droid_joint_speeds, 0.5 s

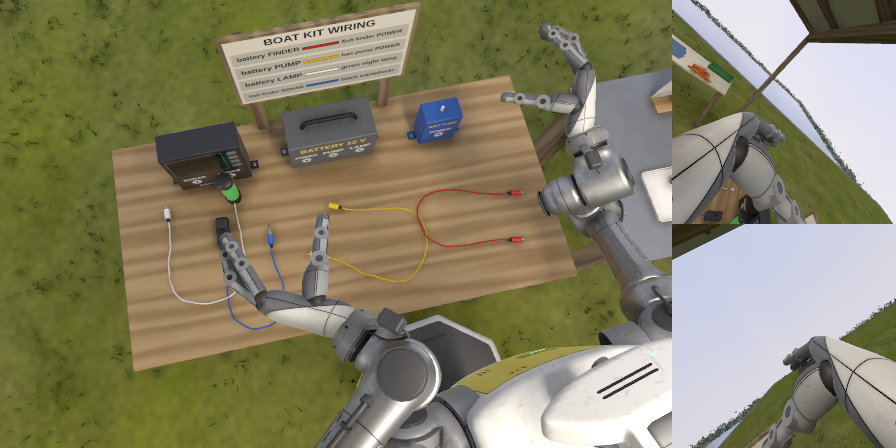R joints 41 25 -20 142 -13 -84 105, 590 -158 529, 79 60 -8, 58 -72 38, 104, tips 9 -10 133, 25 112 135, 7 113 135, -11 113 131. L joints 27 131 31 134 -101 91 -8, 417 327 653, 98 -9 -17, -9 -100 4, 104, tips 9 10 133, 25 -112 135, 6 -113 135, -11 -113 131. Torso joints 796. Base. Camera 249 306 1257, 25 -9 -97, -33 -94 0

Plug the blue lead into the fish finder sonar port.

[0.00, 0.00, 0.00, 0.00, 0.00, 0.00, 0.00, 0.00, 0.000, 0.000, 0.000, 0.000, 0.000, 0.000, 0.000, 0.000, 0.000, 0.000, 0.000, 0.000, -0.03, -0.19, -0.13, 0.01, 0.28, -0.48, 0.37, 0.00, 0.000, 0.000, 0.000, 0.000, 0.000, 0.000, 0.000, 0.000, 0.000, 0.000, 0.000, 0.000, 0.001, 0.000, 0.000, 0.000]
